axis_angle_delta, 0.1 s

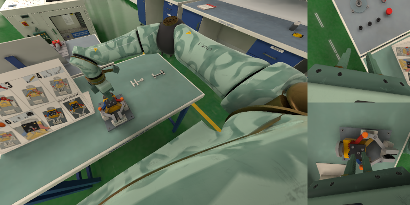R 507 -6 111, 1 -1 -100, -96 -29 -1, 18. L 279 597 230, 29 36 -89, 79 -61 1, 44. Base. Camera 120 -36 529, 47 -29 -83, -52 -85 0

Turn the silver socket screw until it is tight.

right position: -0.4 -3.6 1.9; rotation: 0.08 -0.57 0.82 6.7
left position: 0.0 0.0 0.0
base: 0.0 0.0 0.0
